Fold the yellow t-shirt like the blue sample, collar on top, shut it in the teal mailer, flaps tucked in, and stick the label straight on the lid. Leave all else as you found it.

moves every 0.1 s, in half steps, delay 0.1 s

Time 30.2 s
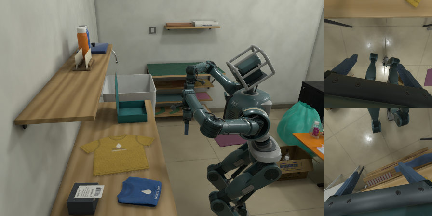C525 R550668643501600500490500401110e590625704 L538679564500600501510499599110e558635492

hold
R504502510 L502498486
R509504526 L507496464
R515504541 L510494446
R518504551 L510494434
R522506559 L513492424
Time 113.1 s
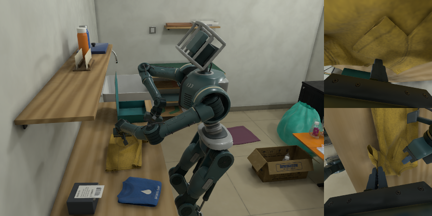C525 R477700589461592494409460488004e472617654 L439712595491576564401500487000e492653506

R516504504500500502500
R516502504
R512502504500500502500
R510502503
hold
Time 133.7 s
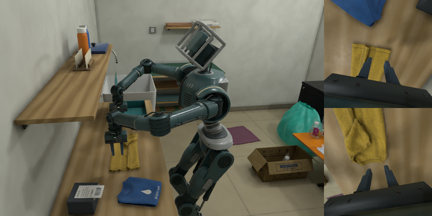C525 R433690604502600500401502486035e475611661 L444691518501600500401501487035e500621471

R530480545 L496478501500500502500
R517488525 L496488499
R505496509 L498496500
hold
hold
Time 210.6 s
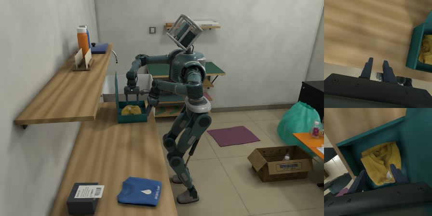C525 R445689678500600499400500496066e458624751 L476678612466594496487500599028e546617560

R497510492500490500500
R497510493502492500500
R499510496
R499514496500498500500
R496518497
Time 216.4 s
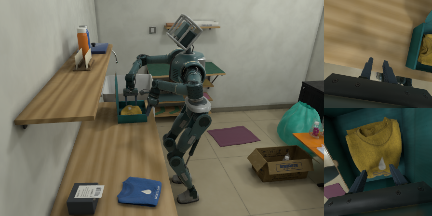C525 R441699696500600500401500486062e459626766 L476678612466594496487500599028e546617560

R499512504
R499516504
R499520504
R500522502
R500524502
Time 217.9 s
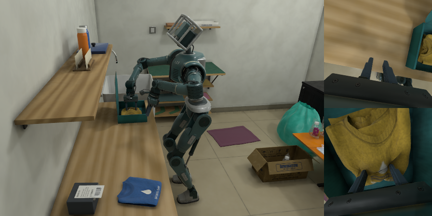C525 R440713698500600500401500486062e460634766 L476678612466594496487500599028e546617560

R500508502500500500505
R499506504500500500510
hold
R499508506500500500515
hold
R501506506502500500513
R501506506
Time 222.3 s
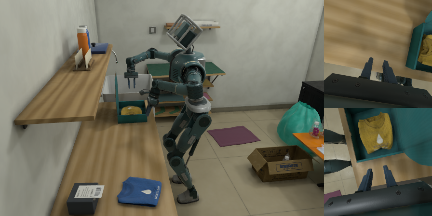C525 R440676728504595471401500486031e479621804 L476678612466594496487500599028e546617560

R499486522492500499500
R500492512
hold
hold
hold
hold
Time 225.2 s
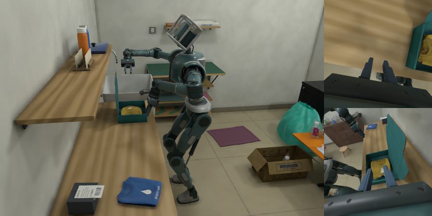C525 R434643727511554417401500487031e490623813 L476678612466594496487500599028e546617560

R478488487486500498500
R474490484486500498500
R470492482486500498500
R469492479488500498500
R467492477488500498500
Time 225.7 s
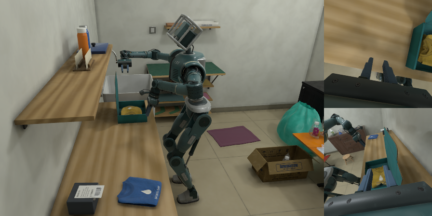C525 R428640723512542410401500486031e485626809 L476678612466594496487500599028e546617560

R465492477488500498500
R465492477490500499500
R465492477490500499500
R469494479490500499500
R470494482492500499500
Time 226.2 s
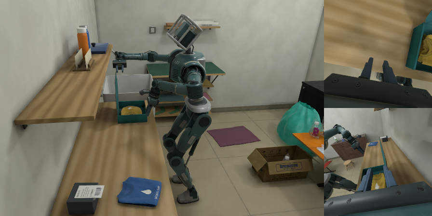C525 R418638717513532406401500486031e477628801 L476678612466594496487500599028e546617560

R474496484492500499500e483498477
R480496487494502499500e488498484
R489496492496502499500
hold
R500500500
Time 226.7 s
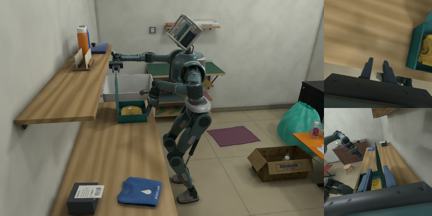C525 R412637713513526404401500486031e473629796 L476678612466594496487500599028e546617560

hold
R500500500500500500485
R501502492
R503504482
R503508476
R504508472
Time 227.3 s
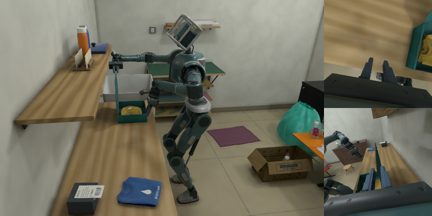C525 R412638711513526404401500486016e472629795 L476678612466594496487500599028e546617560

R504508472
R506508475
R505506480
R502502486
hold
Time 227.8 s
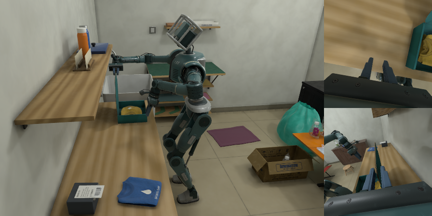C525 R413640704513526404401500486016e471631793 L476678612466594496487500599028e546617560

R500500498
R500500500500500500492
hold
hold
hold
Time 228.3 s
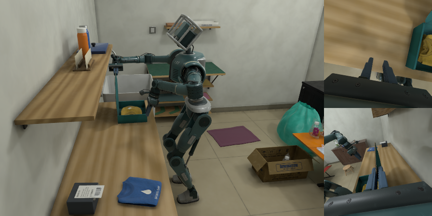C525 R413640704513526404401500486005e471631793 L476678612466594496487500599028e546617560

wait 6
R502500500499500508500
R504500501498500514500
R506500501497500518500
R504502503497500518500
R506502503497500520500
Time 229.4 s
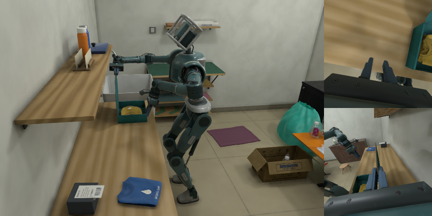C525 R414639704511526404401491486005e472631794 L476678612466594496487500599028e546617560

R506502501497500522500
R506502501496500526500
R506504501496500526500
R506504501496500528500
R506506501496500530500e514502516
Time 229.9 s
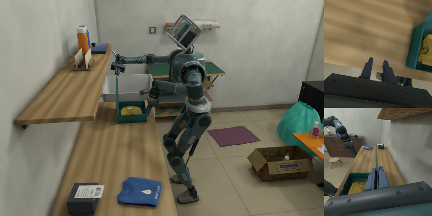C525 R416640704506524403406470487007e475634797 L476678612466594496487500599028e546617560

R506508501498502530500
R506508501497502532500
R506510503495500534500
R506512503495500534500
R504514503497502534500
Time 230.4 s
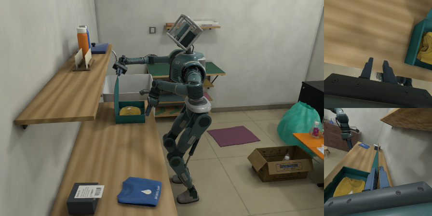C525 R418640704499521402418443489010e478636801 L476678612466594496487500599028e546617560

R504516503497502536500
R504518503495502536500
R502520502495500536500
R502520502497500536500
R502520502497502536500
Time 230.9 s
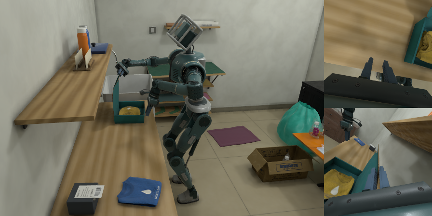C525 R420641705493514401441419493009e482641804 L476678612465594496487500599028e546617560

R502520502497502536500
R502520502497500534500
R500520502497500534500
R500518502497502534500
R500518502497502532500
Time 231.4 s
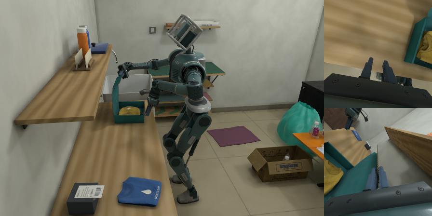C525 R421644705489507401471404496007e486648804 L476678612466594496487500599028e546617560

R498516502495500532500
R498516502496500530500e508536485
R498516502496500528500e511542481
R498514502498500528500e511544477
R498514500496500528500e512552469
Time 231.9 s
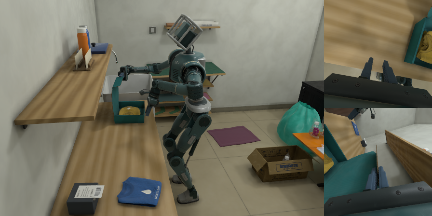C525 R421646705488499401500400501007e489657801 L476678612466594496487500599028e546617560

R498512500496500526500e514564456
R498512500497500524500e517574440
R496510501497500520500e517576426
R496508499497500520500e515574407
R498504498497500520500e512568387
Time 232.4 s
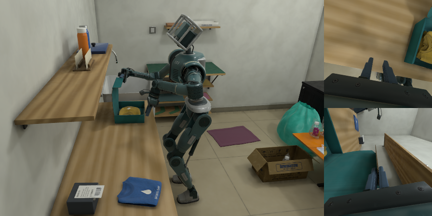C525 R421648705489494401524403504007e492674788 L476678612466594496487500599028e546617560

R498508500498502516500e511554380
R498510502e507530422
Re502510470
hold
hold
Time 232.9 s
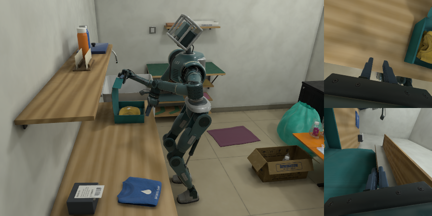C525 R421650705489492401534406504007e495685766 L476678612466594496487499599028e546617560

hold
hold
R498502500501500494538
R500500500501500490500
R500498500502500486500
R500498500502500484500
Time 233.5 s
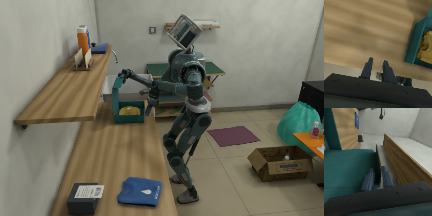C525 R421649705488492401530405504025e495685766 L476678612466594496487500599028e546617560

R500496502503498482500
R500494502503498480500
R500494500503500476500
R500494500504500474500
R500492500504500472500
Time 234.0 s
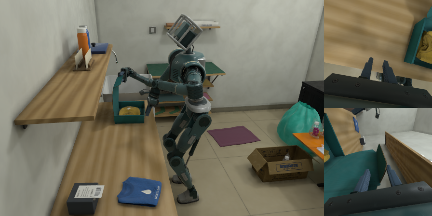C525 R421648705488498401510401501045e494683769 L476678612466594496487500599028e546617560

R500492500504500472500
R502492498504498474500
R502492500503498476500
R500494500503500478500
R500496500503500482500
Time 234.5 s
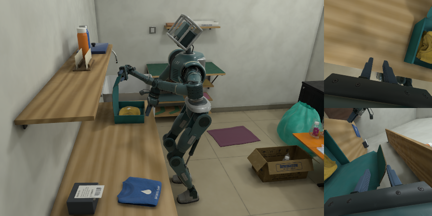C525 R421646705488504401486401498045e491681773 L476678612466594496487500599028e546617560

hold
hold
R500500500
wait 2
Re500488528
Re499472561
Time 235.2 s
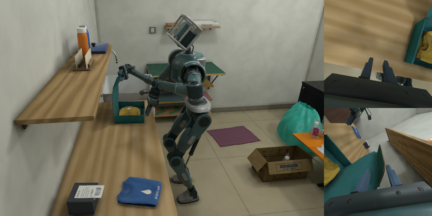C525 R421646705489506401480402497045e491680774 L476678612466594496487500599028e546617560

Re498460570
Re496454568
Re495452562
Re494450554
Re493448548
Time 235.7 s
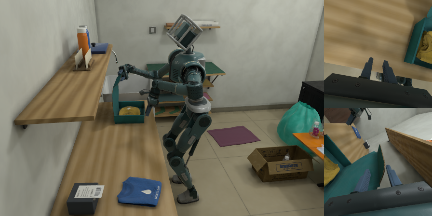C525 R421646705489506401480402497045e490669791 L476679612466594496487500599028e546617560

Re494448542
R500500500e493448535
Re492448531
Re492450525
R500500500e493452521
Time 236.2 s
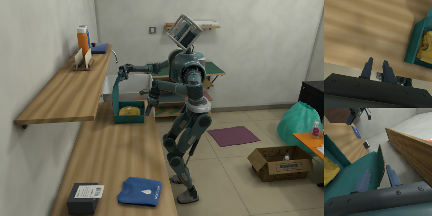C525 R421646705489505401480402497045e488655801 L476679612466594496487500599028e546617560

Re493452519
Re492454515
Re490456511
hold
hold
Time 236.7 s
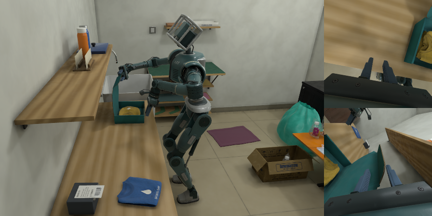C525 R421646705489505401480402497045e485642806 L476679612466594496487500599028e546617560

L500500500500500500503
R501500506500500498500 L494498499505494497500
R502498514 L488496500511490495500
R501498520500500498500 L484494502515486494500
R503496521501500496500 L482492501515484492500
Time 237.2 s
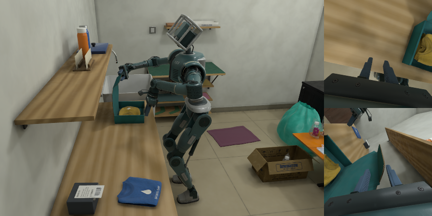C525 R421645707488505401479402497045e486641807 L474678612468595499482495598031e545617560

R503496525e513500510 L480490501517484492500
R502496527500500498500 L480490501520482491500
R503498525501500496500 L478490501520480491500
R501498524501500494500 L476490501520480489500
R503498525501500494500 L474490500522480489500
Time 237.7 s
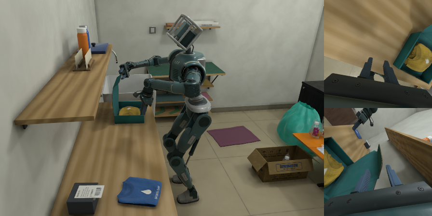C525 R422645713488506401476403497045e489640810 L469675612475596510466482592031e542615560

R501498522501500496486 L474488500524478489500
R501500520501500494500 L471488502524476489500
R501502518503500490500 L471488502522476489500
R499502518504502484500 L471488502524476489500
R499502518505502480500 L469486502524478489500
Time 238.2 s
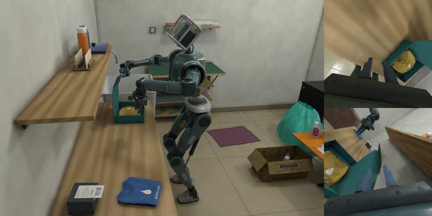C525 R422644719489508401470405495031e492638812 L462672612481595526445468577031e537614561

R499504520505502479500 L467486501524478489500
R495504520506502475500 L467486501524476487500
R495504520506502473500 L469486502524476487500
R495504520508504471500 L469486502524478489500
R495504520508504469500 L469486504521478491500
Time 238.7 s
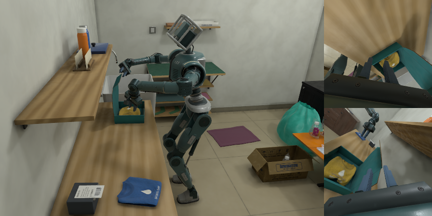C525 R421645725489517402447416491031e493635814 L452668613484588545425460552031e532614562

R495504518507502467500 L469488504522478489500
R494506515507502467500 L469488504520480491500
R494506513509504467500 L469488504520480491500e483498506
R496504514508504469500 L471490504517482492500e485494506
R496504514506502471500 L473490504517484492500
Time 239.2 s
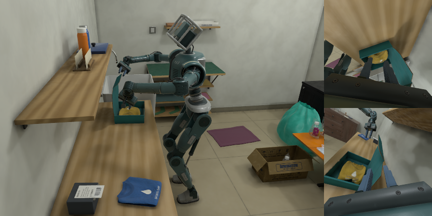C525 R420647730493527404423437488031e492631814 L444664614482579559413460528031e527614564

R492504511506502471500 L475490507516488488500
R493504509508504473500 L475492508516492486500
R493504505507504477500 L474492510516494486500
R493506503505502479500 L474492510516496486500
R494504501503502482500 L474492512516496488500
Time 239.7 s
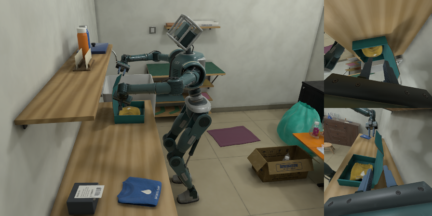C525 R418648732498534406409459487031e489629812 L437662616485571569407467514031e520614566

R492506501504504484500e493490495 L473492516514494488500
R492506499504504484500 L475492517514494486500
R492506497504504484500 L475490517516496486500
R490510497504504484500 L475492519514496488500
R490510497502504486500 L475492519514494488500
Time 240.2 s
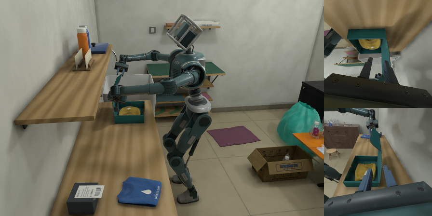C525 R416650732500538407404475489031e486628810 L429659620491562578403478506031e510616571

R490510497502502486500 L475492519514494488500
R489512494504502486500 L475492519514496488500
R489512494504504488500 L475494519512496490500
R491512495504504488500 L477494519512496490500
R490510497504504488500 L479492517512496490500
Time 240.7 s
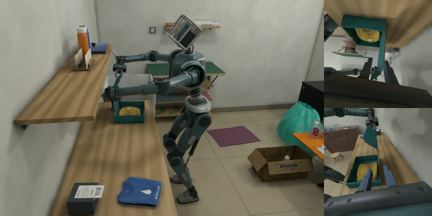C525 R413653731502540408401487492031e482628807 L423657625493553585401489499031e502619577

R491510495502502488500 L480494515511496492500
R493510495501502490500 L480494515509496493500
R493508495501502492500 L484494514509498491500
R494506497503502492500 L486496512509498491500
R494506497503502492500 L486496510507498493500
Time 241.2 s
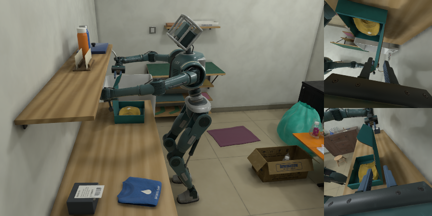C525 R411655729504542409400497494031e479628804 L418655630495544590400498496031e495622583

hold
hold
L500500500
hold
R500500498500500500490 L500502502500498500489
R501504492502500500500 L499504508498498500500
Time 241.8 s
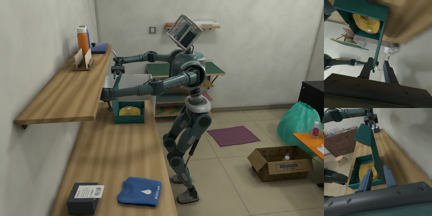C525 R411656729505543410400500495031e478628803 L416655630496543590400500495031e493623586

R500508484504500501500 L500508514496500499500
R501510478506500501500 L499510522494500501500
R502512474508500501500 L498512526492500501500
R502512472508500501500 L499512524492500499500
R501512476506500499500 L499512524494500499500
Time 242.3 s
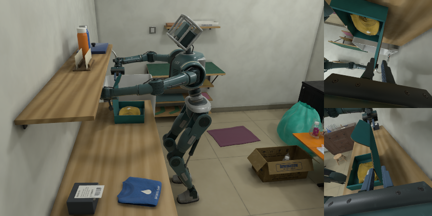C525 R411658724505547412400499495021e477628801 L416657636495547588400500494020e493622586

R501510482504500499500 L499510520496500499500
R502506486504500501500 L498506514496500499500e495490503
L499502506
hold
hold
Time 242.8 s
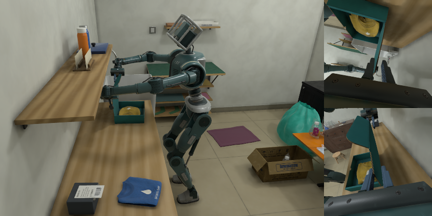C525 R411660720505550414400500495021e476628800 L416659640495550586400500494020e492620587

R498500500500500500487 L500500500500500500488
hold
R500500500
hold
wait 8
R502500500500506500500 L502500500500496500500
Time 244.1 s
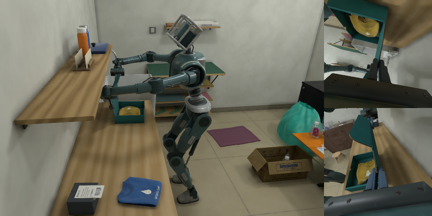C525 R411660720505550414400500495005e476628800 L416659640495550586400500494006e492620587

R504500501500512500500 L504500501500490500500
R506500501500514500500 L504500499500486500500
R506500499500516500500 L504500499500484502500
R506500499500518500500 L506500501500482500500
R506500499500518500500 L508500501500480500500
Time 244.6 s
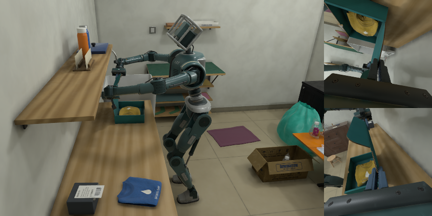C525 R412660720496550414400500505006e479627804 L416659640487550586401500485006e497619582

R506500499500520500500 L508500501500478500500
R506500499498522500500 L508500503500478500500
R506500499500524500500e523486521 L508500503500478500497
R508500499500524500500 L507500505500476500500
R508500497500524500500 L507498505500474500500
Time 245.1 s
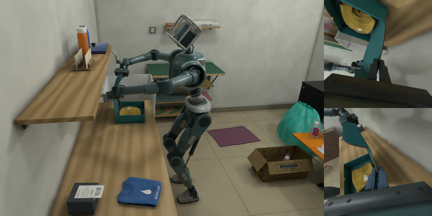C525 R414660720478550416403500525007e485625810 L418659640470550581406500465006e506617574

R508502497500526500500 L506500503500474500504
R509502495500528500500 L505500505500472500500
R509502495500528498500 L507500507500472500500
R507502495500526498500 L509500509500476500500e515464496
R507502493500524500500 L507500509500478500500
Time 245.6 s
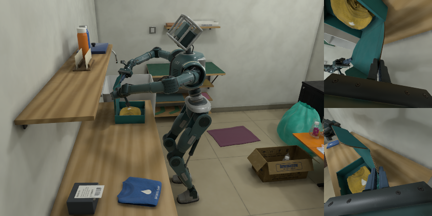C525 R416660719458550424412500548008e490619814 L420659641450550571418500442006e513613570

R507502491500520500500 L505500511500478500500
R508502489500520498500 L506500513500478498496
R505502491500522498500 L506500513500480498500
R503502492500520500500 L505500511500482500500
R501502496500516500500 L501500506500484500505
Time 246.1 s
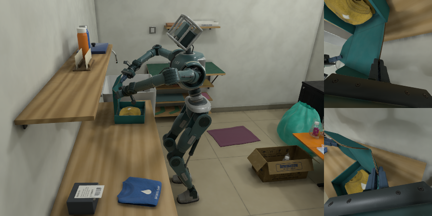C525 R418660718444550434424500565007e490616814 L422659642436550559432500426003e514600572

R501502496500514500500 L501496508502488500500
R501502496500514500500 L501496508500488500500e494482511
R503502494500518500500 L503500507498484500500e495488509
R503502492500524500500 L503504507498476500500
R503502492500528498500 L505504509498474500500e485482520
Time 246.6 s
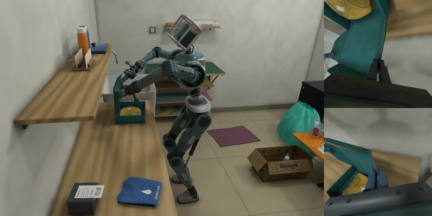C525 R419660717435550442433500575007e489620813 L423659643429549551442501418006e512592577

R501502490500528498500 L503502510500474498500e483488518
R501502490502528500500 L503502510500474498500e479496517
R501502490500526500500 L502502512500476500500e478504513
R501502492500526500500 L502502512500478500500e478510511
R501502492500524500500 L502502512500478500500e478514511
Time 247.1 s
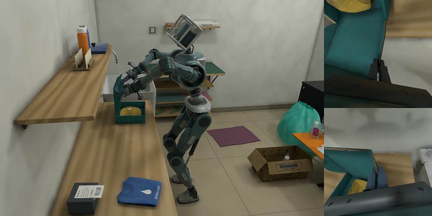C525 R420660715422550461456500590006e483624807 L424659645418550529467500406006e508589581

R501502492500522500500 L500502512500480500500e476518511
R499502492500522500500e467496463 L500502512500482500500e476520511
R499502492502520498500e467490463 L499500510500482500500e476520511
R499502494502518498500e473496466 L499502510500484498500e478518513
R499500494500516500500 L498502512500486498500e478514515
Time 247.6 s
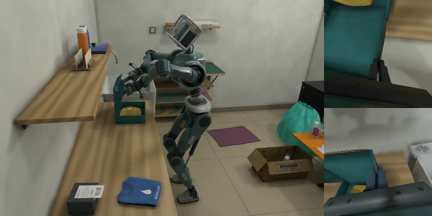C525 R421660713416550478475500597006e475624799 L425659647414550512486500401006e502594583

R501500496500516500500 L499502510500486500500e477514517
R501500496502512500500 L499500508500490500500e484510512
Le493504505
hold
hold
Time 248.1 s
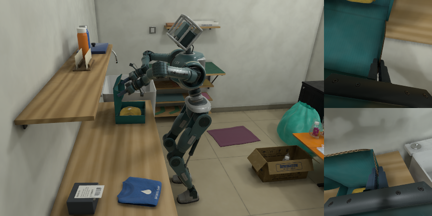C525 R421660712414549487486500599006e470624793 L425659648413550503497500400006e498596586

R498502498500496498500 L499500506500508500500e505508491
R498502498500490500504 L499500506500514500504e513516480
R500500498500486500500 L499500504500516500500
R501500496500484500500 L499500504500516500500
R501500496500482500500 L499500506500518500500
